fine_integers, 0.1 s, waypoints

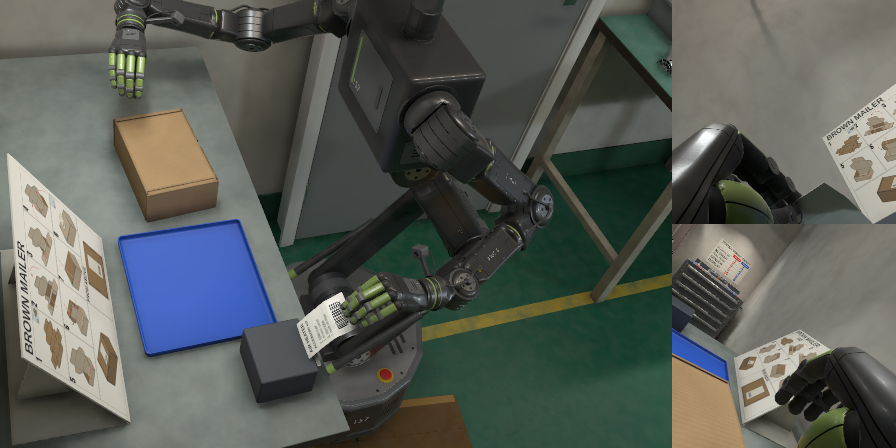R 519 -253 963, 14 63 -76, 16 75 65, 47, tips 15 16 125, 21 78 126, 4 78 125, -12 78 122, -27 81 109. L 260 381 965, 88 4 -47, -47 -1 -88, 0, tips 15 -41 124, 20 -51 126, 4 -52 125, -12 -47 121, -27 -49 110. Base. Camera 776 1087 2112, -36 -58 -73, -92 34 19
51926,-25299,96281,3098,28585,10485,4706,1505,1560,12468,2103,7778,12551,397,7753,12528,-1240,7841,12165,-2746,8084,10912,25973,38129,96470,-15853,15231,-9018,0,1486,-4097,12363,2039,-5148,12581,373,-5233,12502,-1200,-4693,12124,-2719,-4911,10955,0,0,0

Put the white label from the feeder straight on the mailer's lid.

51979,-25303,96251,3045,28652,10285,4750,1518,1533,12470,2100,7819,12552,396,7742,12529,-1243,7875,12163,-2756,8167,10935,25977,37804,98825,-15841,15207,-9039,0,1663,-5343,11921,1989,-4339,12279,397,-4958,12376,-1243,-4716,12116,-2725,-4905,10955,5,-45,-6
